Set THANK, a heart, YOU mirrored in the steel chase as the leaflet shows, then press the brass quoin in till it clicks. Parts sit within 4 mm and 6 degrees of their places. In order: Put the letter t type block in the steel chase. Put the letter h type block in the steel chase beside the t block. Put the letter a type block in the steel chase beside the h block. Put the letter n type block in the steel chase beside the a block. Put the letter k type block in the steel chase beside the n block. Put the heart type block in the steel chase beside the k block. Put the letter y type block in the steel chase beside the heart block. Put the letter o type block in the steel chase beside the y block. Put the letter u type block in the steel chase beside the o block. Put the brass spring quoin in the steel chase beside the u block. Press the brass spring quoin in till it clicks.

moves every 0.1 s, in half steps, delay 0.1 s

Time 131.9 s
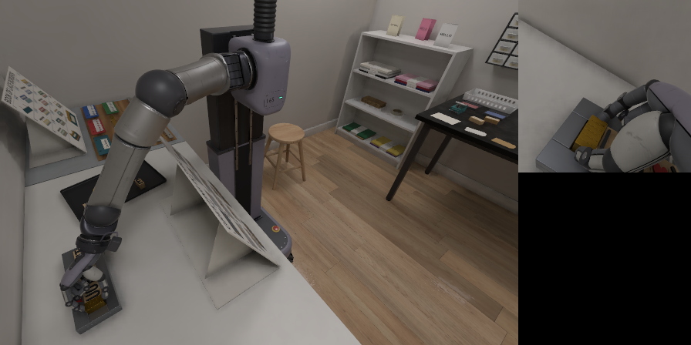C539 R416645310531589465422503438020t513517604i513560605m505538553r492536547e457547366

hold
R501500504
hold
hold
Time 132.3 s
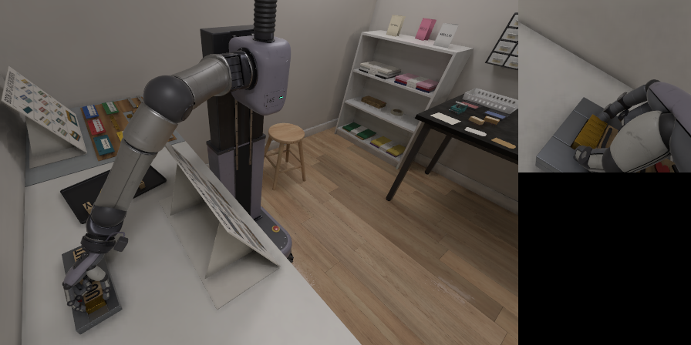C539 R416646310528589463422498438020t514517604i513560605m505538553r492536547e461549365

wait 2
R501500501500498503500
R500500500503494506500
R500502500
R500504500
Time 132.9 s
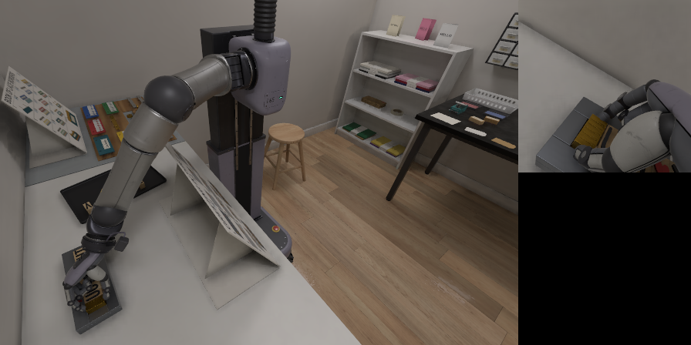C539 R416646310527589463422498437019t515517604i513561605m505538553r492536547e461550365

hold
hold
Rt498512498
hold
hold
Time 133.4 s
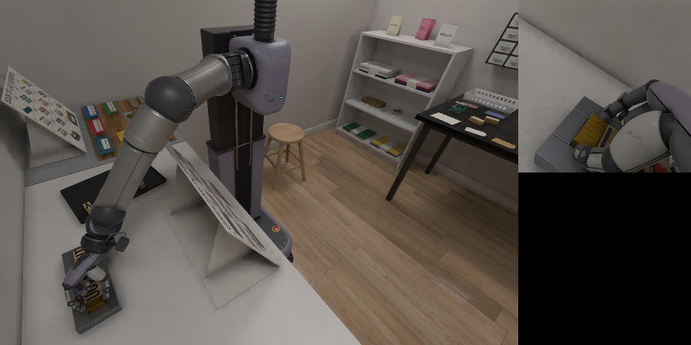C539 R416646310527590465423498436020t516517604i513560605m505538553r492536547e461550365

R500504500500500503500
R500504500500496506500
R500504500500494506500t497512498
R500506500500494506500
R500508500
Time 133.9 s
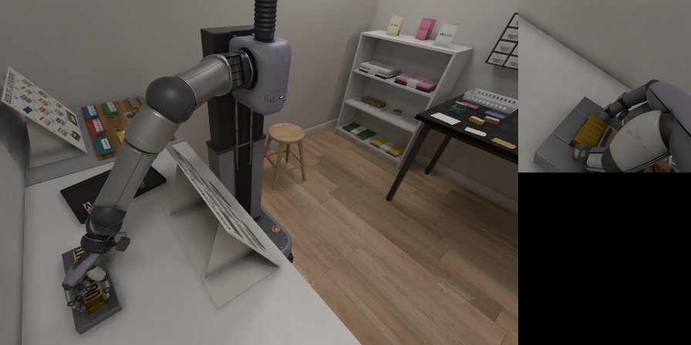C539 R416646310526590465425496434020t516517604i513560605m505538553r492536547e461550365

Rt496512498
hold
hold
Rt494512497
R499508499500498503500
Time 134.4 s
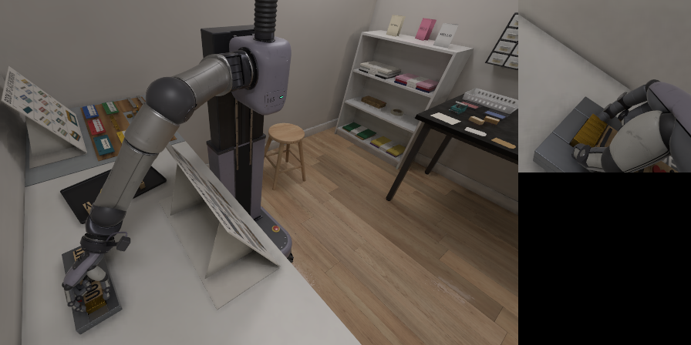C539 R416646310526590466425496434020t517517604i513560605m505538553r492536547e461551365

R499508499500496506500
R497510500
R497512500
hold
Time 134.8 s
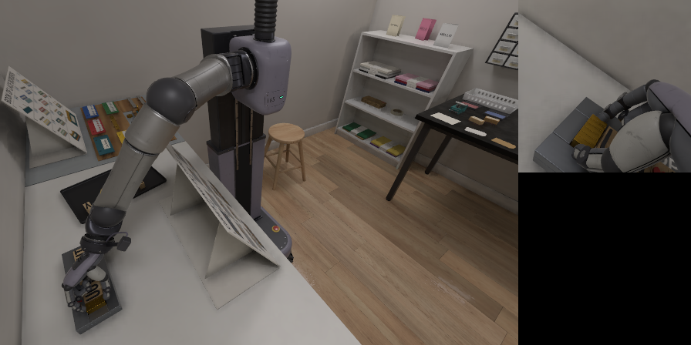C539 R416646310525591466426495432020t517516604i513560605m505538553r492536547e461551364

Rt492513498
hold
R500502497500500500500
R499502499
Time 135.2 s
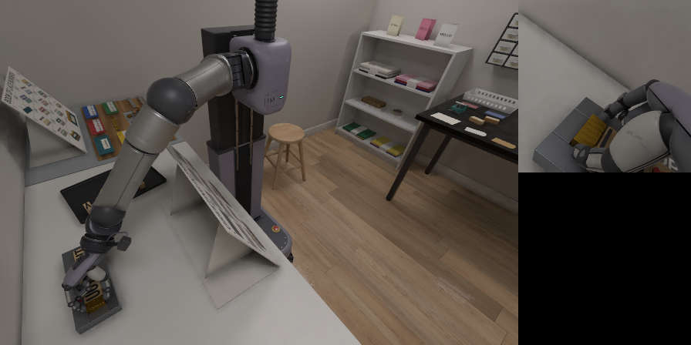C539 R416646310525591466427495432020t517517604i513560605m505538553r492536547e461551364

hold
R499502501500500503500
hold
hold
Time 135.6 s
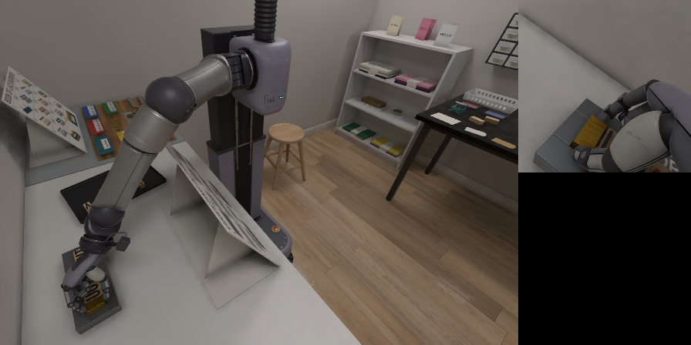C539 R416646310526590466427496432020t515516604i513560605m505538553r492536547e461550365

R500498500500500500500
hold
hold
hold
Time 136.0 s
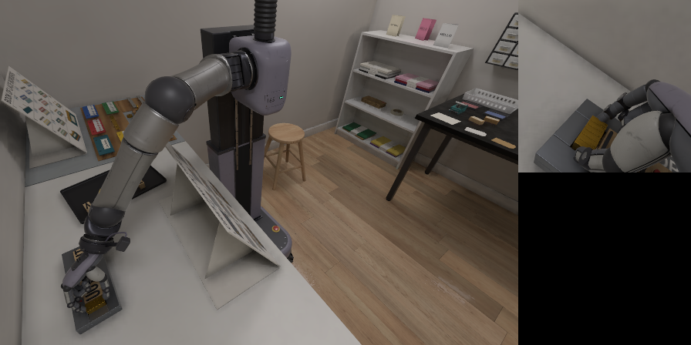C539 R417645310526591466426496432020t513516604i513560605m505538553r492536547e461550365

hold
R501498501500500500500
hold
hold
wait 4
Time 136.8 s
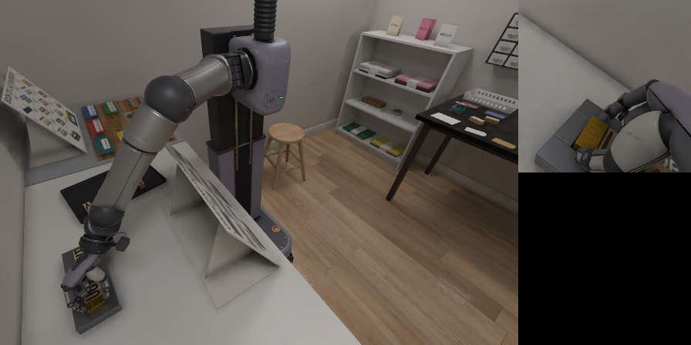C539 R417645310526590467426497433020t512516604i513560605m505538553r492536547e461550365

hold
Rt497510498i501491498
R497502503500500503500t499503500i500497500
R496504504499498504500t500499500i500501500
Rt500498500i500502500
R497506503t499497500i500503500
R499504501t498495500i501504500
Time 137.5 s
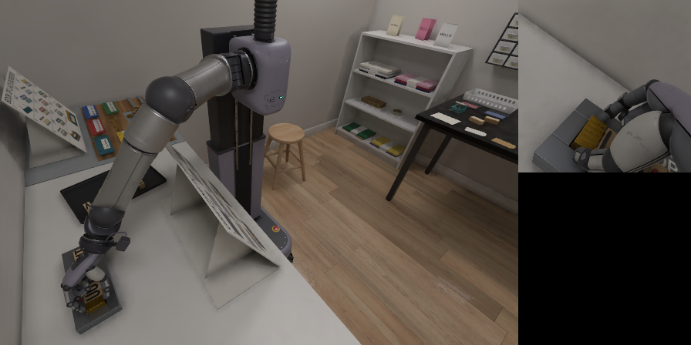C539 R416646310525591466427495432022t514515604i513562605m505538553r492536547e461550365

Rt497494500i500505500m500499504r500499504
Rt496494500m500498506r500498505
Rt495494500m500499507r500498506
Rt495493500i500501500m500500505r500499504
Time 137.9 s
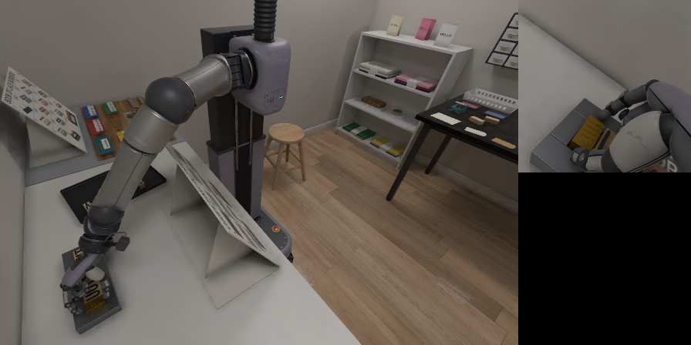C539 R416646310525591466427495432025t515513604i513567605m505537556r492535550e461550365

Ri500501500m500500504r500500503
Rt494493500r500500502
R501500501
R503488503501502501500t493493500
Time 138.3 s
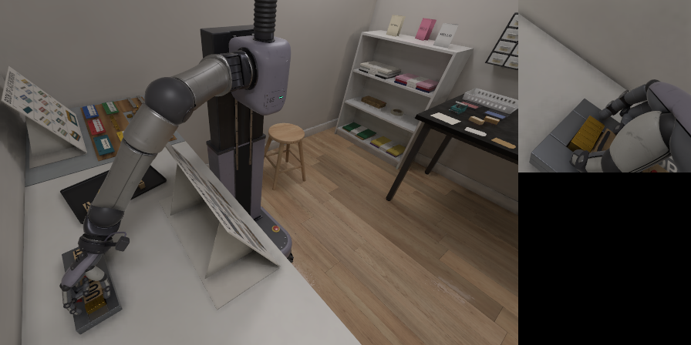C539 R416646310525591466427495432027t515512604i513568605m505536562r492534555e461550365

R506478503504506501500t493493500
R520474511506510500500
R533476521507512499500t501502500
R538488526507510499500t504505500
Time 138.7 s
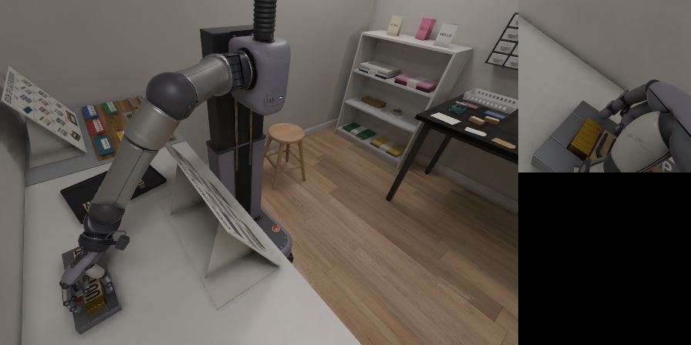C539 R417643311524591468425497434034t508505604i513568605m505536562r492534555e462548364

R534498525506508500500
R524504518
hold
hold
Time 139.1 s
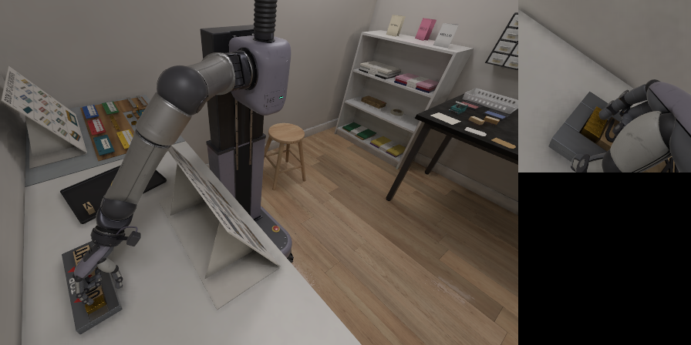C539 R422643314523592469422498437029t512510604i513568605m505536562r492534555e468545364

R503498503
hold
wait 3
R501502501
R501506501501502499500
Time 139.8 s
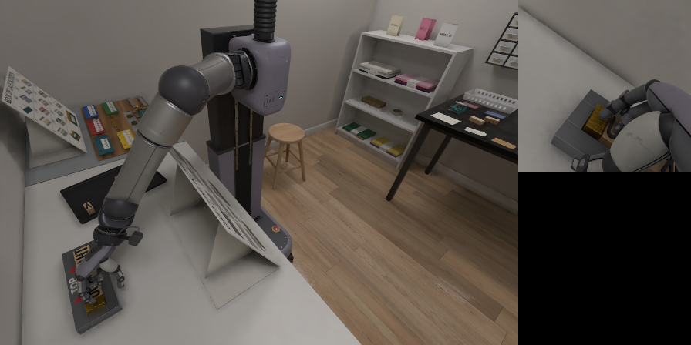C539 R422643314523592469422499437029t512510604i513568605m505536562r492534555e469544364

R501510501
R501512501
R501516501
R501520501
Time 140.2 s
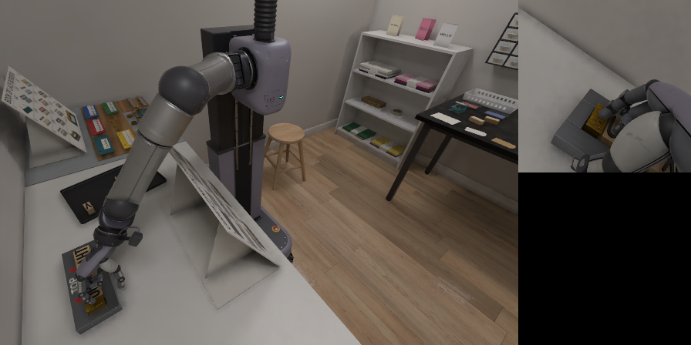C539 R422643314523592469421499438029t512510604i513568605m505536562r492534555e469545364

R503522500i499500500
R503524500
R501500499501500499500i498501501
R501500499
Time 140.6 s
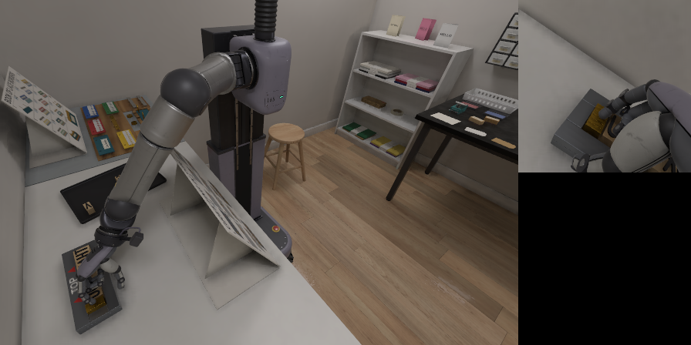C539 R422644314522592468421497438029t512510604i514568605m505536562r492534555e469546363

hold
hold
Ri498503500
hold
R503498503503500497500i499503500
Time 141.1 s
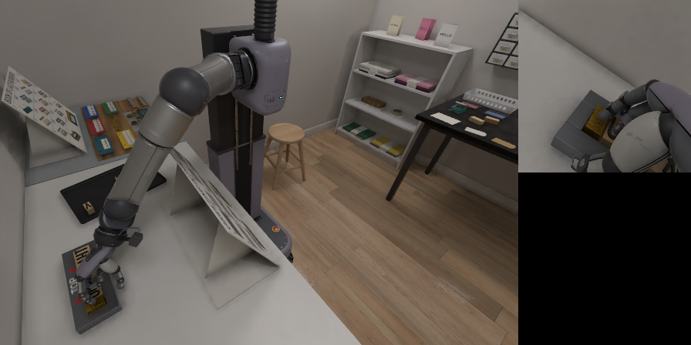C539 R422643314522592468421498438028t512510604i512566606m505536562r492534555e469545364

R501484504i499503500
R500466506i500503500
R499442507
R493430521499504499500i501499500
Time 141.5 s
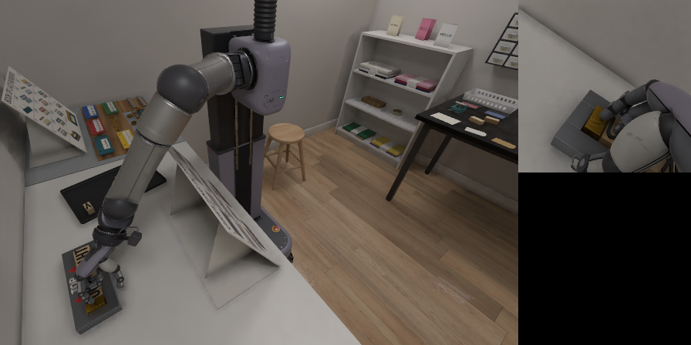C539 R422642314523592469421499438030t512510604i511569605m505536562r492534555e468543364

R482434541499510499500
R470442568499518496500
R457446590497524494500e496450518
R452446604496528493500
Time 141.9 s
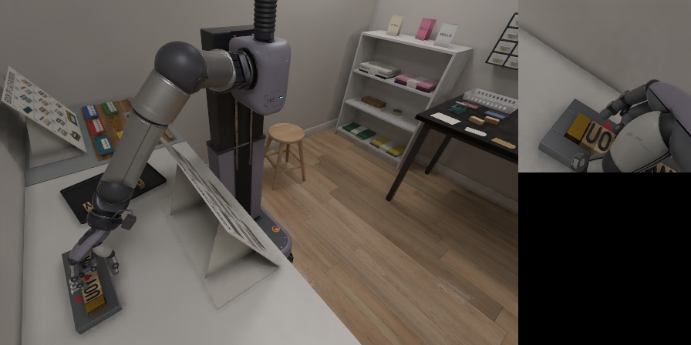C539 R420632319523592468419500441029t512510604i512569605m505536562r492534555e468534367

R453448605494528494500
R460454592494526494500
R468464572496520496500
R479476550497514497500
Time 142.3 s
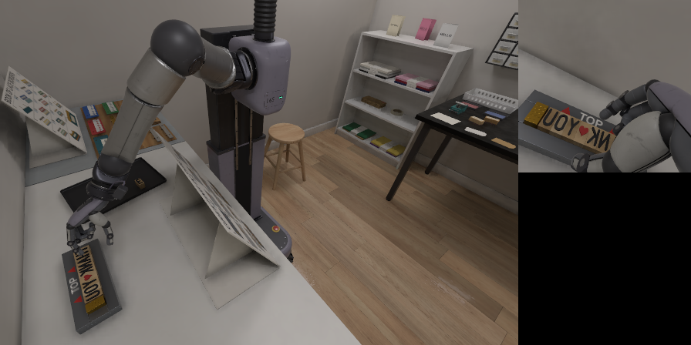C539 R412625334521590462412501453029t512510604i512568605m505536562r492534555e467527370

R489486528
hold
hold
hold
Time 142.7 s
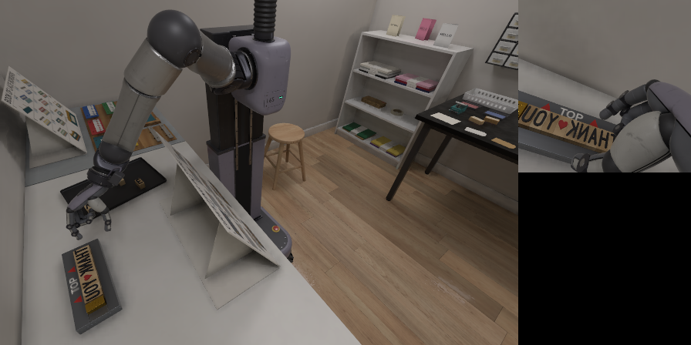C539 R410622340520589460409502459029t512510604i512568605m505536562r492534555e466524371

hold
hold
hold
hold
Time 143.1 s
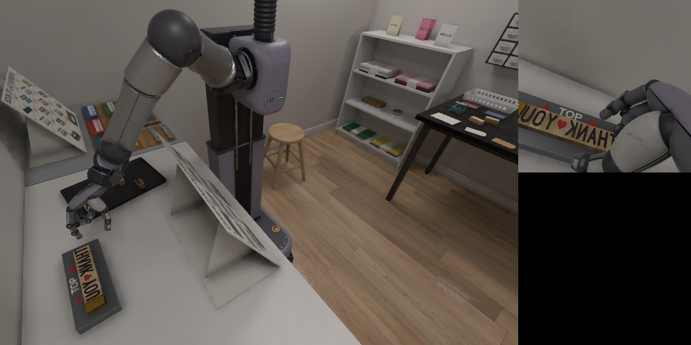C539 R410622340520589460409502459029t512510604i512568605m505536562r492534555e466524371

hold
hold
hold
hold
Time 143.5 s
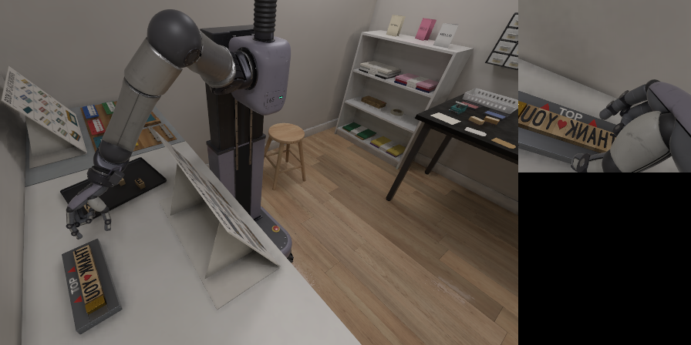C539 R410622340520590460409502459029t512510604i512568605m505536562r492534555e466524371

done
